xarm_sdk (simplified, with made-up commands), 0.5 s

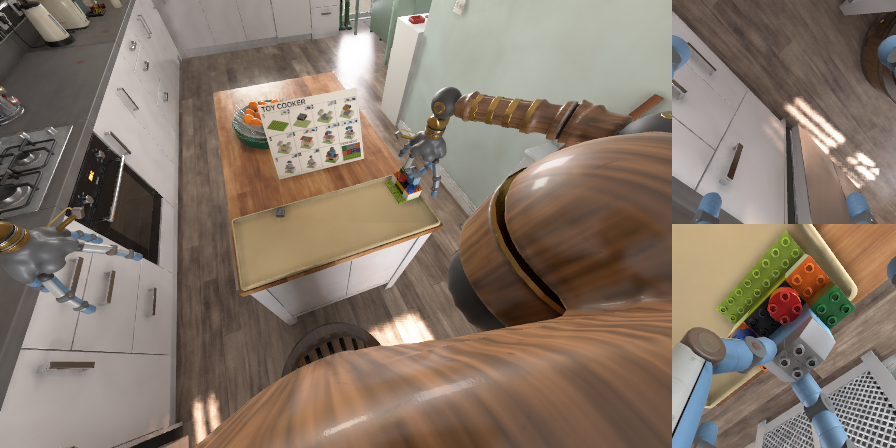R 550 -591 116, 0 0 -100, -3 -100 0, 27, tips 0 -23 178, 116 0 177, -1 24 179, -116 0 176. L 579 502 163, 0 0 -100, 0 -100 0, 195, tips 0 110 179, 110 0 179, 0 -110 179, -110 0 179. Camera 98 -29 769, 48 -22 -85, -42 -91 0
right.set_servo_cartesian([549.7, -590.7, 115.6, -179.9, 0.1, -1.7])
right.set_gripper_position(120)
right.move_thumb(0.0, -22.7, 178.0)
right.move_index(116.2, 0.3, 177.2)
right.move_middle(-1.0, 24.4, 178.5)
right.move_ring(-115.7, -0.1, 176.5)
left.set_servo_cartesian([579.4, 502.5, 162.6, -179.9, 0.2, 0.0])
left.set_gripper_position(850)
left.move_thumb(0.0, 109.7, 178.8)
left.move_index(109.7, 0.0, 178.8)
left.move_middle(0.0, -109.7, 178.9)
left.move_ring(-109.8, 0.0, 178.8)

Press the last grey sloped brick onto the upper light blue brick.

right.set_servo_cartesian([549.8, -590.9, 118.4, -179.8, 0.1, -1.7])
right.set_gripper_position(227)
right.move_thumb(0.0, -35.8, 178.1)
right.move_index(135.6, 0.3, 165.9)
right.move_middle(0.0, 37.1, 178.5)
right.move_ring(-134.2, -0.1, 166.3)
left.set_servo_cartesian([579.0, 502.7, 162.8, -180.0, 0.1, 0.0])
